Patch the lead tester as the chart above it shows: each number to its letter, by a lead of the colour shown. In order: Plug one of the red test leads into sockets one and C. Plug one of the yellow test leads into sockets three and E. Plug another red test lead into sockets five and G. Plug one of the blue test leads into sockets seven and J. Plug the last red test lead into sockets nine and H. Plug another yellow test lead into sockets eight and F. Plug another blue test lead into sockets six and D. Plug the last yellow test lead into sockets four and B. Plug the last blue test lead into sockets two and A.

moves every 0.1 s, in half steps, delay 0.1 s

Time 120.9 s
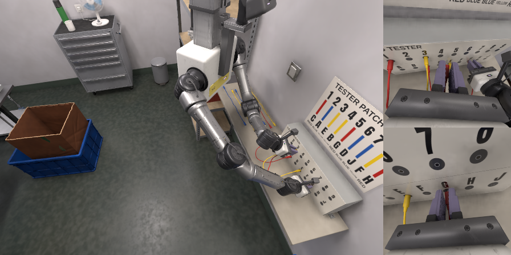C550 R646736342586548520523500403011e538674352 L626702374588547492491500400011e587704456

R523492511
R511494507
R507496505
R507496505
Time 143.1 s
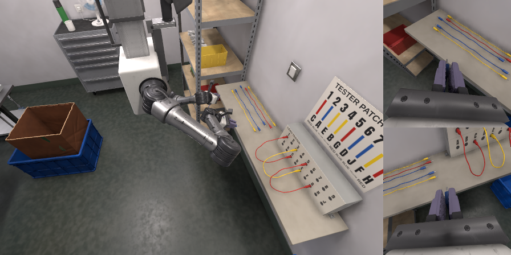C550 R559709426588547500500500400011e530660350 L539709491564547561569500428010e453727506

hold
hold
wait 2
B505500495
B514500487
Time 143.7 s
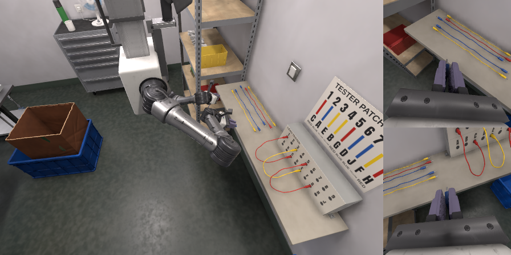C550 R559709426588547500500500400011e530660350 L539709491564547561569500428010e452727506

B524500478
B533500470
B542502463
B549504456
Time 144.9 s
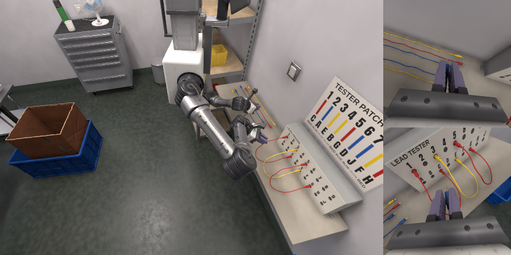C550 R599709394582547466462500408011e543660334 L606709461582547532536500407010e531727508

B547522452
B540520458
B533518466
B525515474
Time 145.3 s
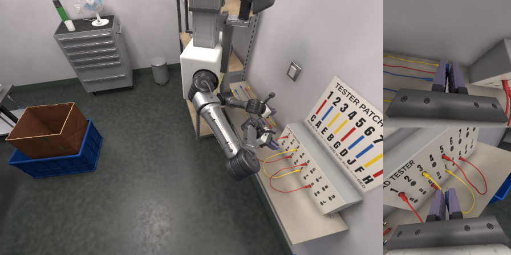C550 R609709384576547455449500414011e545660333 L626709450586547519522500402010e559727507

B516510482
B508505491
hold
hold
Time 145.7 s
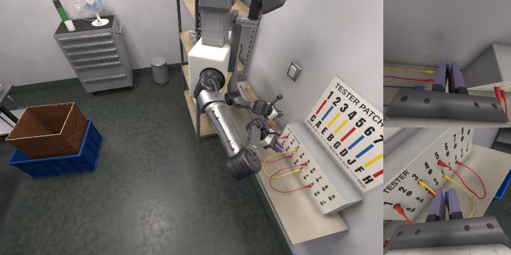C550 R613709380573547450444500417011e546660334 L634709445587547514516500401010e570727506

hold
hold
hold
hold
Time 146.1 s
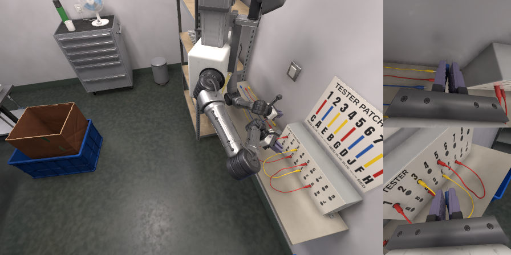C550 R613709380573547450444500417011e546660334 L633709445587547514516500401010e570727507

R502500498 L498500500
R508500483500496500500 L486500500
R516500464500492500500 L470500497500502500500
R529502438500486500500 L455502477500516500500
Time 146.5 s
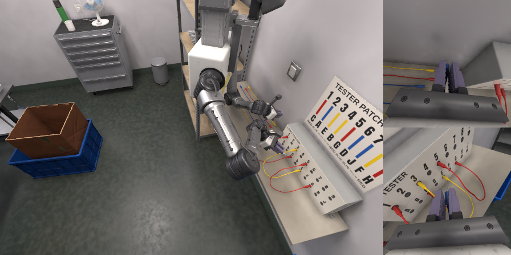C550 R614709378574547452445500416011e544659333 L631709445587547514516500401010e569727507

R541502423500480500500 L448504454500532500500
R547500418500472500500 L450502437500542500500
R547500422500468500500 L457498426500544500500
R548502426500466500500 L467496419500542500500
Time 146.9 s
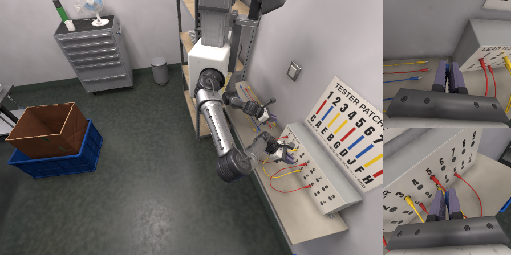C550 R623710362581547464460500408011e534652329 L620710435588547493492500400010e566727508

R546502428500464500500 L476496414500542500500
R542502431500462500500 L484496411500542500500
R539500433500464500500 L490494411500544500500
R536500431500464500500 L492494410500544500500
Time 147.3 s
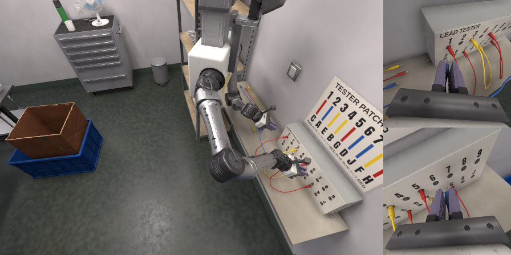C550 R633710346588547487486500401011e527648327 L615709416582547466462500408010e570726504

R534500430500466500500 L494492412498540500500
R530502426500468500500 L502490415498532500500e560474463
R528506424500472500500 L515490420500520500500e569466456
R527518422500478500500 L530490424500510500500e569456450
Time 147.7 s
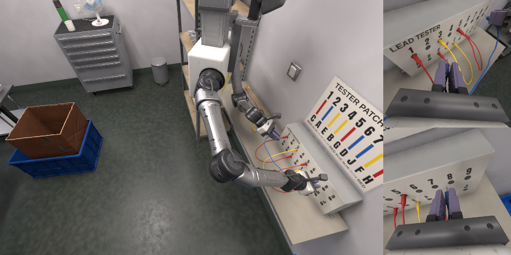C550 R640711330588547509511500401011e527649327 L615707397570546446439500421010e580722497

R524536429500484500500 L536488425500504502500e556454443
R517564456500490500500 L540486427
R514586484 L538488427e534452442
R510588499 L535488434e540446447
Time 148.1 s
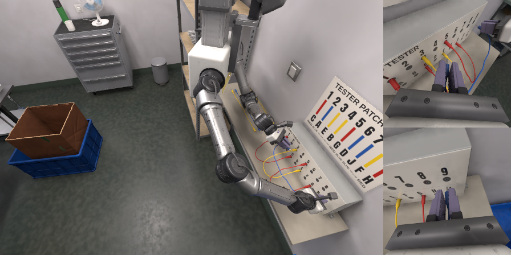C550 R645721318586547519522500402011e534662331 L622705380568547444437500423010e591713485

R510574503500502500500 L535488440e531450452
R506550501 L527490453e518462464
R502530502 L515492470e514472478
R500514500 L507496487e511486491
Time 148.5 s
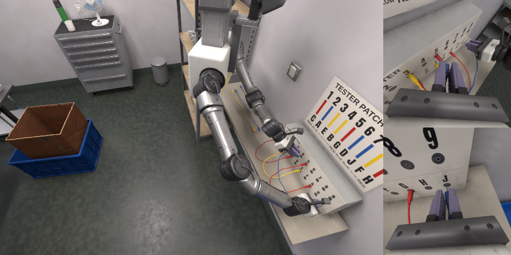C550 R647735318586547519521500402011e540674337 L628703369568547444437500423010e597702474

hold
L502500500
hold
hold
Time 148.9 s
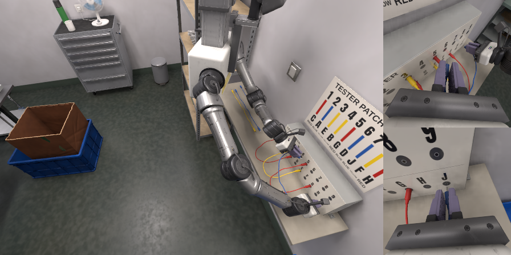C550 R647736318586547519521500402011e541675338 L629702368568547444437500423010e599701473

hold
R506500503
R513500505
R517500504
R517500504
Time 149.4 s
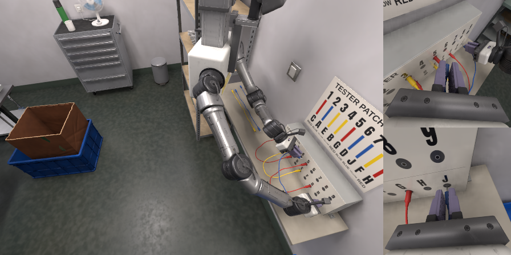C550 R648736319586547519521500402011e542675338 L629702368568547444437500422010e599701473

R517498504
R523496507
R529494511
R530492515
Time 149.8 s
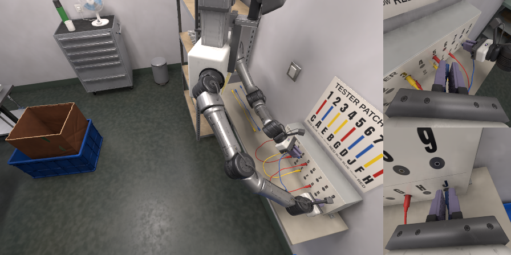C550 R651736319586548518521500402011e546675340 L629702368568547444437500423010e598701473

R528492515
hold
R515494508
R507496505
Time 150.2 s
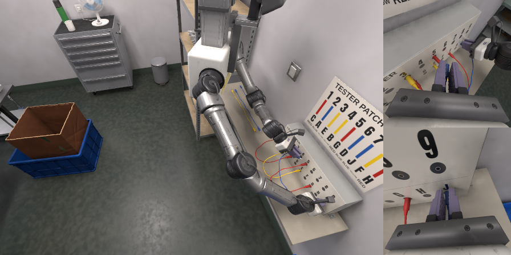C550 R652736319586549517520499402011e547675340 L628702368568547444437500423010e598701473

hold
hold
hold
R502500500500500500500
hold
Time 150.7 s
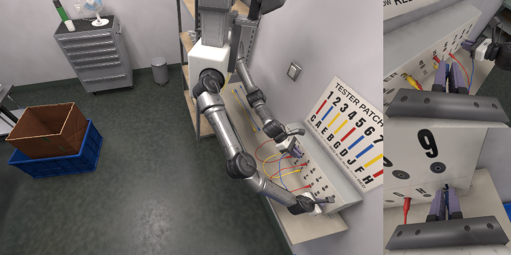C550 R652736319586548518521500402011e547675340 L629702368568547444437500422010e599701473

hold
hold
R500500500
hold
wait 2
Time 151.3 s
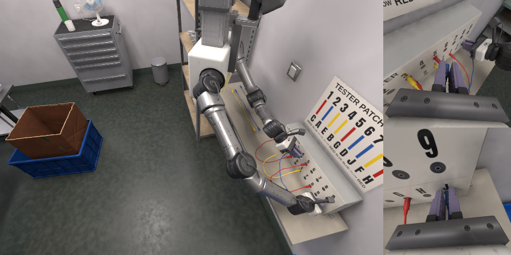C550 R652736319586548518521500402011e547675340 L629702368568547444437500422010e599701473

R500500500500500500510
hold
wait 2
R498496500
R492486501502500498500
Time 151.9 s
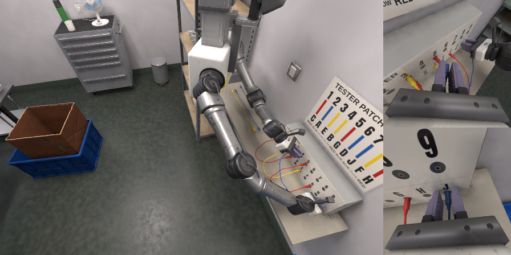C550 R652736319586548518521500402021e547675340 L629702368568547444437500422010e599701473

R482470498
R471444495
R465420492
R467404494500502500500
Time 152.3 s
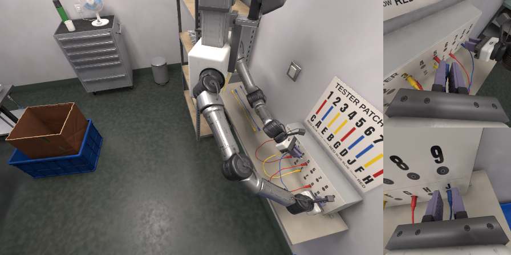C550 R649729319586547518520500402021e540670335 L629702368568547444437500423010e599701473

R472406503500510502500
R474434515500530502500
R469466524502548498500
R458488521502560498500e479438488
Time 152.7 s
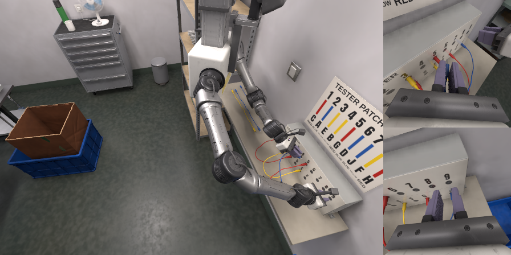C550 R642711320588548508509500400021e529653328 L629702368568547444437500422010e599701473

R447498516500566500500
R436504519498566502500
R433502528500558502500
R445502530500540502500
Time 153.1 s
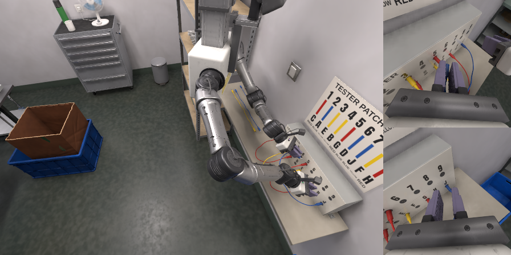C550 R631709324582546467463500407021e525644326 L629702368568547444437500423010e599701473

R467502524498524502500
R487502514
R498500504500502500500
hold
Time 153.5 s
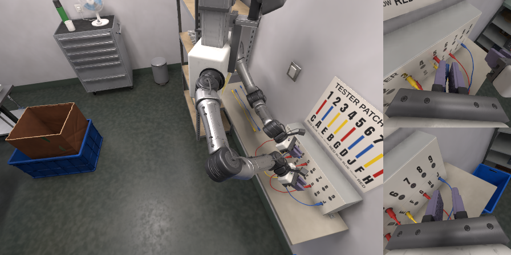C550 R622709330573547451444500417021e524645326 L629702368568547444437500422010e599701473

hold
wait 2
R502502500
hold
R502500502
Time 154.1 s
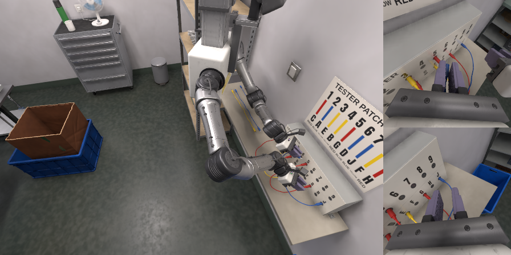C550 R622709330573547451444500417021e524645326 L629702368568547444437500422010e599701473

hold
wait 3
L502500502
L506500503 B499500498
L509500505 B499500497
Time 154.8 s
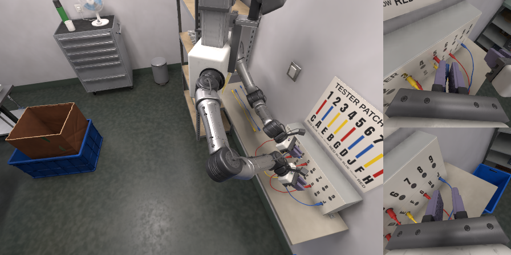C550 R623709330573547451445500417021e524645326 L629702368568547444437500422010e599701473

L509500507500498500500 B499499496
L511500509 B499499495
L513500509500496500500 B498499494
L516500512 B498498493
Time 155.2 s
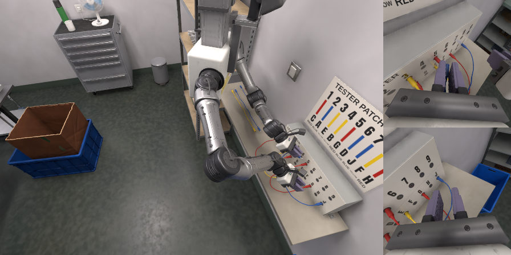C550 R620709328573547450444500417021e522645326 L630702368568547444437500423010e599701473

L518500514500496500500 B497498492
L522500514 B497499490
L522502518500496500500 B497498490
L524500519500496500500 B497497489
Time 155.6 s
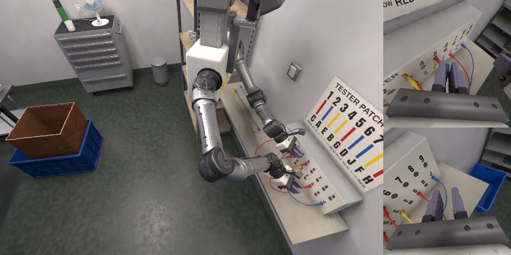C550 R615709326571547448442500419021e517645326 L629702368568547444437500423010e599701473

L526498517500494500500 B497497488
L526500519500494500500 B496498487
L531500525500494500500 B496497487
L533500528500494500500 B496496486
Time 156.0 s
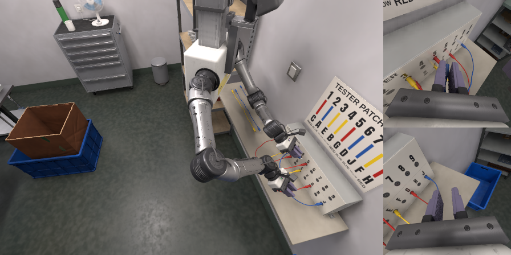C550 R608709322570547446439500421021e509645326 L629702368568547444437500422010e600702473

L533498522500494500500 B496497485
L533500526500494500500 B495496484
L538502530500494500500 B495496483
L540500530500492500500 B495496482
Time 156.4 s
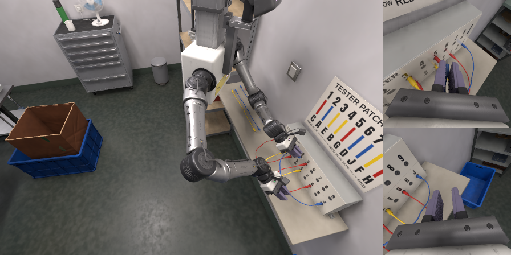C550 R599709318567547443435500424021e500645326 L629702368568547444437500422010e601703473

L540500532500492500500 B495495482
L542500533500492500500 B495495481
L542500533500492500500 B495495480
L545500537500492500500 B494495480
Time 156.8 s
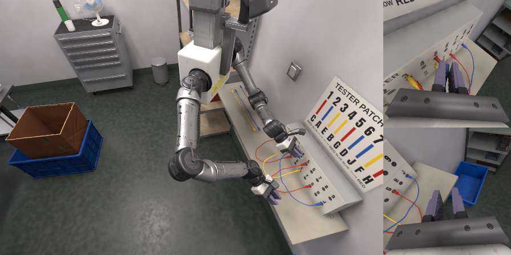C550 R587709313564547439431500428021e489645327 L629702368568547444437500422010e602704472

L547500537500492498500e513508529 B494494480
L545502539500492500500 B495494479
L547500537500492500500 B494494478
L549500543500490500500 B494494477
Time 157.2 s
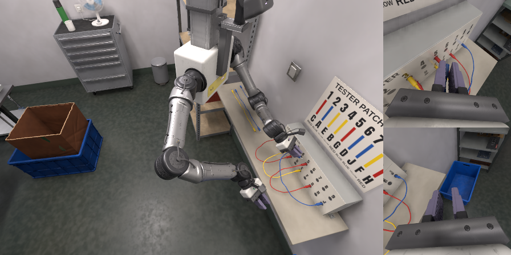C550 R573709309560547435427500432021e476645328 L629703368568547444437500422010e602705472

L551500544500490500500 B494493477
L551500542500490500500 B494493477
L551498542500490500500 B494493477
L552500546500490500500 B495493476
